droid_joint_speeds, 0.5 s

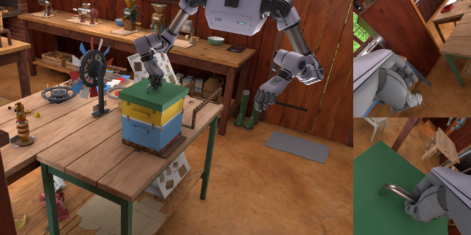R joints -12 32 129 61 -91 -58, 334 -270 319, 7 -7 -100, 13 99 -6, 0, tips 15 42 123, 21 50 125, 5 47 123, -12 43 55, -28 40 51. L joints -7 37 132 43 -74 -1, 431 300 406, 9 -6 -99, -87 48 -10, 24, tips 15 -27 124, 22 -67 125, 5 -66 125, -11 -40 66, -27 -38 60. Torso joints 788. Base. Camera 1705 513 962, -81 -38 -46, -46 88 8

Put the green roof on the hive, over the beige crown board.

[0.00, 0.00, 0.00, 0.00, 0.00, 0.00, 1.00, 0.000, 0.000, 0.000, 0.000, 0.000, 0.000, 0.000, 0.000, 0.000, 0.000, 0.000, 0.000, 0.000, 0.000, 0.000, 0.00, 0.00, 0.00, 0.00, 0.00, 0.00, 0.75, 0.000, 0.000, 0.000, 0.000, 0.000, 0.000, 0.000, 0.000, 0.000, 0.000, 0.000, 0.000, 0.000, 0.000, 0.000, 0.000, 0.000, 0.000, 0.000]
